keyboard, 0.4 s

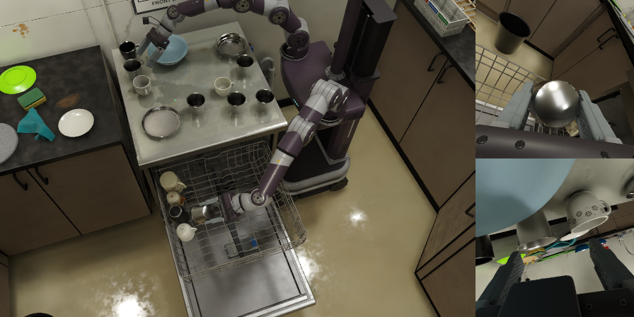R -391 1285 1289, -62 60 -51, 53 -16 -83, 94. L -121 1445 658, -90 44 -6, -28 -47 84, 59. Base. Camera 2241, 0 85 53, 100 0 0

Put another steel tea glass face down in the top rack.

R> a12 f4 w14 i6 e1 j5 L> d21 f78 s42 k9 q5 l14 x8
